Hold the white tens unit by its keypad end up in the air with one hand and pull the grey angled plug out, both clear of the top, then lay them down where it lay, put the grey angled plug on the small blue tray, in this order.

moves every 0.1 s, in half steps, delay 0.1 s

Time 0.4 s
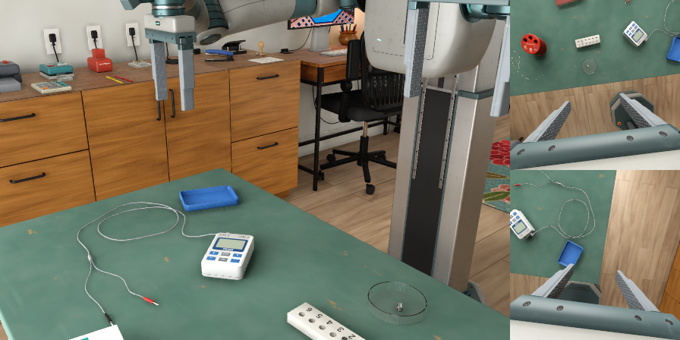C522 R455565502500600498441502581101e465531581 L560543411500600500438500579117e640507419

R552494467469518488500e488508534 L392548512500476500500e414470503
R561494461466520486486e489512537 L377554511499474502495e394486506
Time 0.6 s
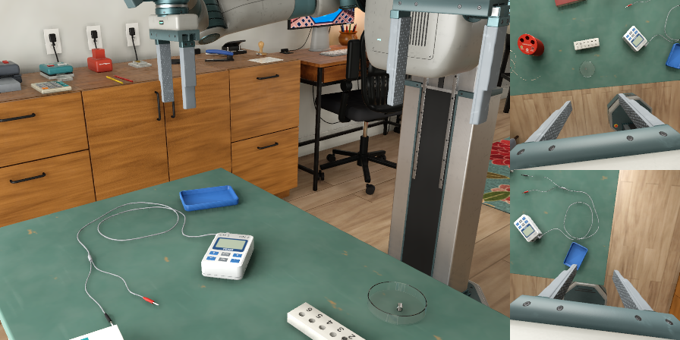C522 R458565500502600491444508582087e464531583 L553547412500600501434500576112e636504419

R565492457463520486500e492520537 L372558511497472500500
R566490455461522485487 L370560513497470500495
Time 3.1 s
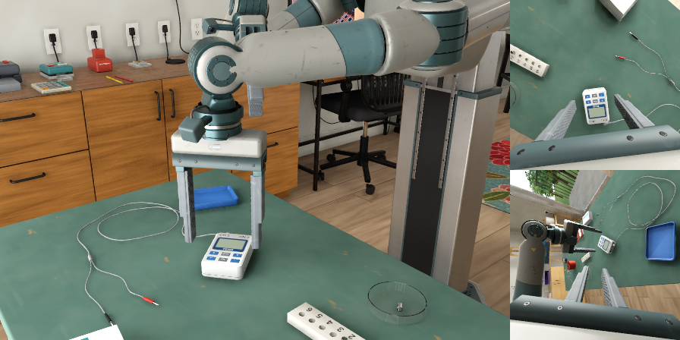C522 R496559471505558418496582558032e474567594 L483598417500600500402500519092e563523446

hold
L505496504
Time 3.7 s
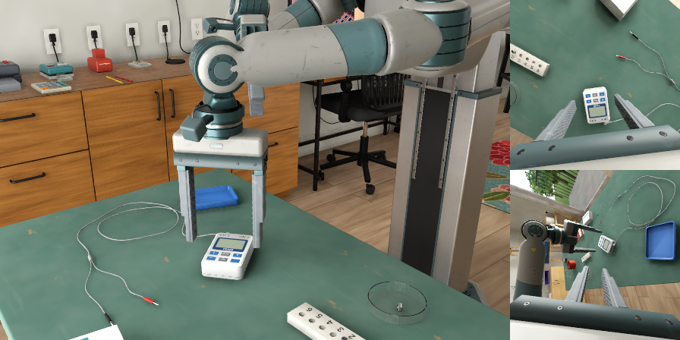C522 R497559471505558418496582558032e474567594 L484598417500600500402500519092e564523445

L502546501499502502500
L502556501
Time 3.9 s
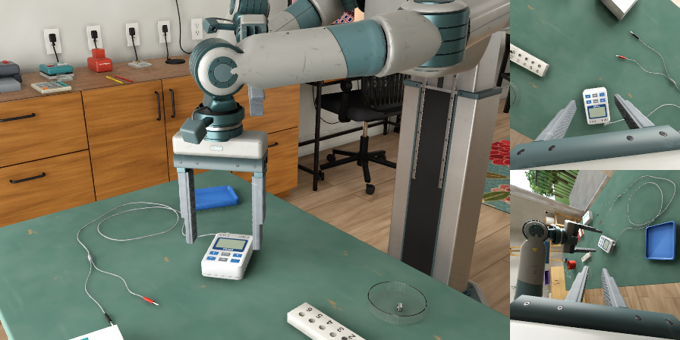C522 R497559471505558418496582558032e474567594 L484599417500600500402500519092e564524446

L504552501
L503538502
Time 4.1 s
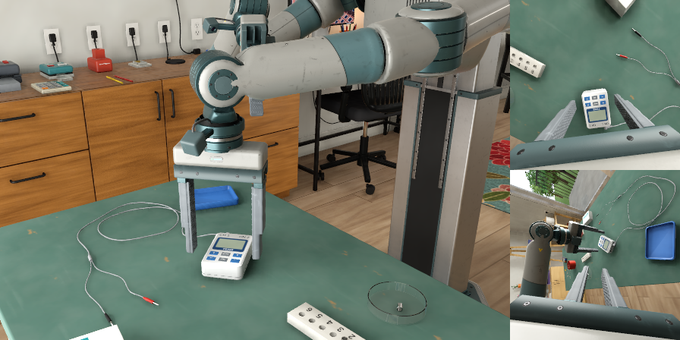C522 R497559471505558418496582558032e474567594 L483604417500600500402500520092e564526447

L503522502
hold
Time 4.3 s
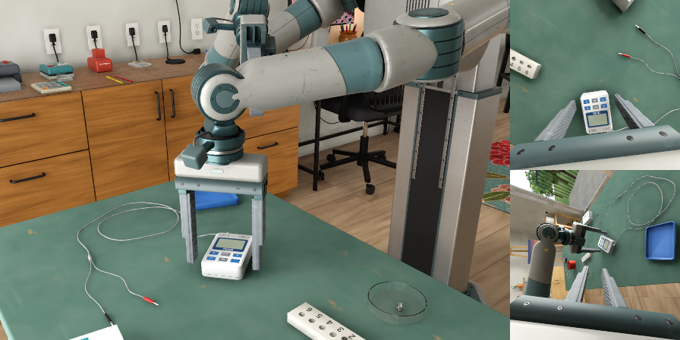C522 R497559471505558418496582558032e474567594 L483608417500600500402500520092e563528447

hold
L503498502500500500460
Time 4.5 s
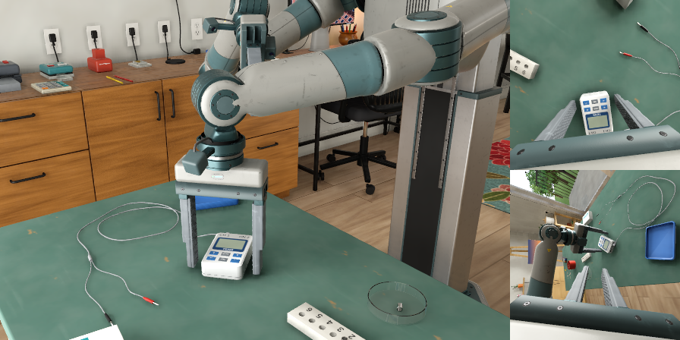C522 R497559471505558418496582558032e474567594 L483609417500600500402500520092e563529448

L503498502500500500460
L503498502500500500462
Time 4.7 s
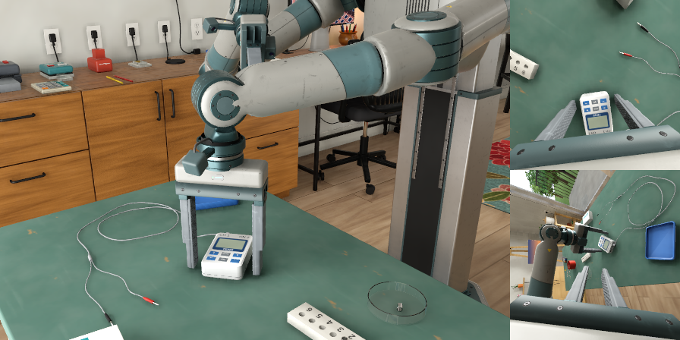C522 R497559471505558418496582558032e474567594 L483609417500600500402500520088e563529448

hold
hold
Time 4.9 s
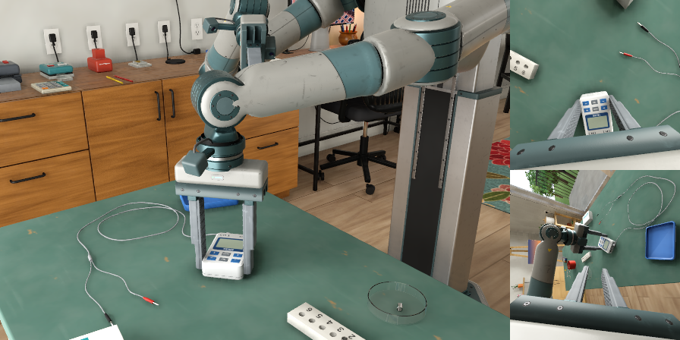C522 R497559471505558418496582558032e474567594 L483609417500600500402500520064e563529448

hold
R500500500 L505484504
R499502494 L505470507503498500500
R499506489 L513454515513494500500
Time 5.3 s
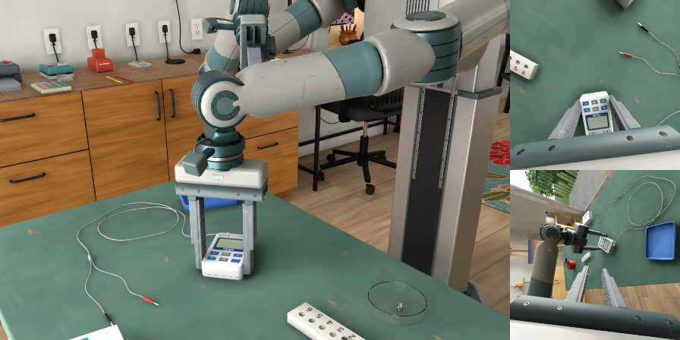C522 R497559471505558418496582558032e474567594 L484609417500600500402500520064e563529448

R499508482 L525444527524490499500
R497514475 L536446536535486497500
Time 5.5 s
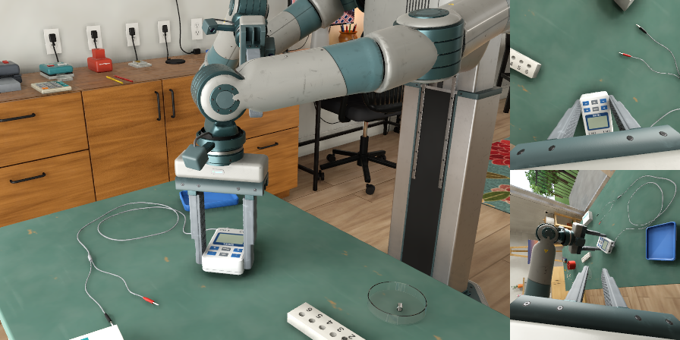C522 R496559471505558418496582558032e474567594 L484606418500600501402500519064e564527447

R496520466 L539448541541486496500
R494524459 L541454542544484496500
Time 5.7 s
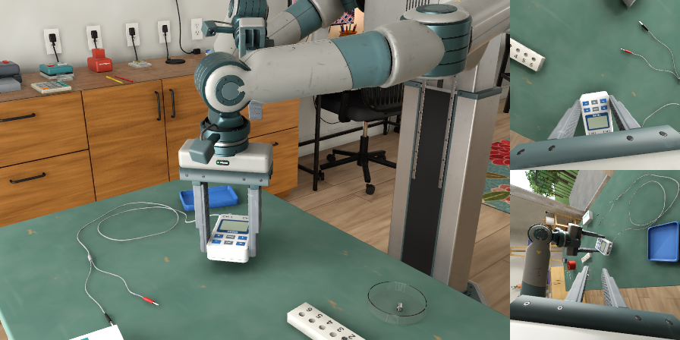C522 R496560469505558418496582557032e475567592 L486602420500600510401499516064e566526445

R493526454 L541454545542484498500
R492526455497502500500 L541454545541482496500
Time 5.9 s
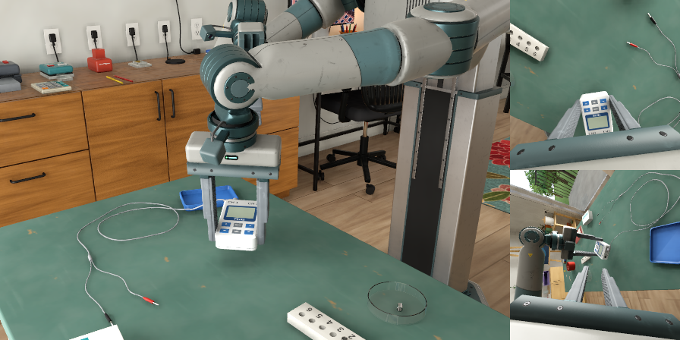C522 R496562465505558419496582558032e476568591 L489598423500598522401498511064e567525444

R492524458 L542454543541482496500
R496520466 L541454542542484495500
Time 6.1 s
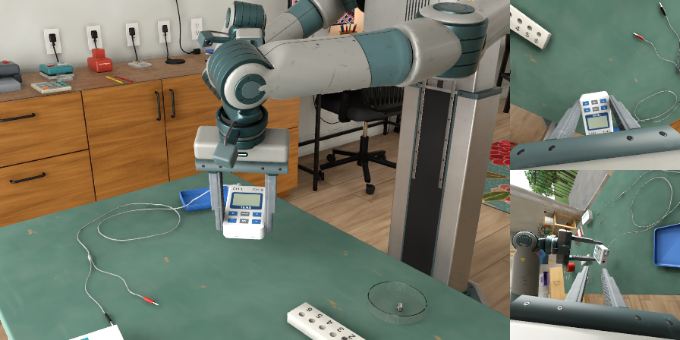C522 R495565461505558418496582558032e477569588 L492595426500595532400498506064e570526441

R495516473 L538458540541486496500
R496510482 L530464533532488498500
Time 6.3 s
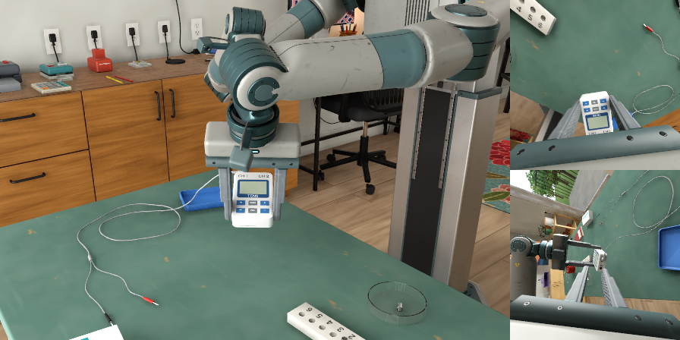C522 R494567458505557418497582557032e479570587 L495591429499590543400498501064e573526440

R499506489 L521474524522492497500
L513482515513494500500
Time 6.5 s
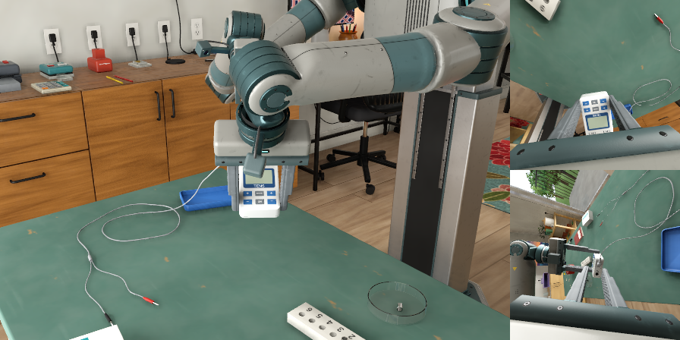C522 R494568456505557418497582557032e479570585 L498589432498585552400499497064e575527438

R501500498 L509490512
L505494507503498500500
